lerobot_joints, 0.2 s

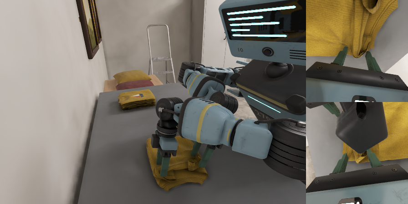R joints 140 1 -96 97 -105 78 100, 513 105 47, 45 14 -88, 1 -99 -15, 57. L joints 136 17 -96 75 84 -90 -123, 647 106 41, 22 15 -97, 1 99 15, 55. Torso joints 251. Base. Camera 735 545 483, -15 -90 -41, -98 19 -6
{"right_j1.pos": 139.5, "right_j2.pos": 1.5, "right_j3.pos": -95.5, "right_j4.pos": 97.5, "right_j5.pos": -105.3, "right_j6.pos": 78.1, "right_j7.pos": 100.4, "right_grip.pos": 52, "left_j1.pos": 135.9, "left_j2.pos": 16.9, "left_j3.pos": -95.6, "left_j4.pos": 75.2, "left_j5.pos": 84.4, "left_j6.pos": -90.2, "left_j7.pos": -123.4, "left_grip.pos": 50, "t1.pos": 251.3, "forward.pos": 0.0, "left.pos": 0.0, "turn_left.pos": 0.0}

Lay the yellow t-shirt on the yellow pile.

{"right_j1.pos": 139.1, "right_j2.pos": 0.5, "right_j3.pos": -95.2, "right_j4.pos": 96.6, "right_j5.pos": -105.8, "right_j6.pos": 77.5, "right_j7.pos": 100.9, "right_grip.pos": 49, "left_j1.pos": 136.1, "left_j2.pos": 17.5, "left_j3.pos": -96.0, "left_j4.pos": 75.7, "left_j5.pos": 84.0, "left_j6.pos": -90.8, "left_j7.pos": -123.9, "left_grip.pos": 50, "t1.pos": 251.3, "forward.pos": 0.0, "left.pos": -0.2, "turn_left.pos": 0.0}
